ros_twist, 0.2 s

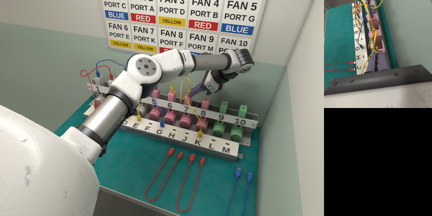R 872 -91 176, -2 68 -74, 100 4 1, 7. Base. Camera 186 -261 691, 69 31 -65, 40 -92 -1

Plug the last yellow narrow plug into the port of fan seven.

twist: {linear: {x: 0.002, y: 0.009, z: -0.012}, angular: {x: 0.00, y: 0.00, z: 0.00}}
gripper: {position: 0.000}
cmd_vel: {linear: {x: 0.000, y: 0.000}, angular: {z: 0.00}}
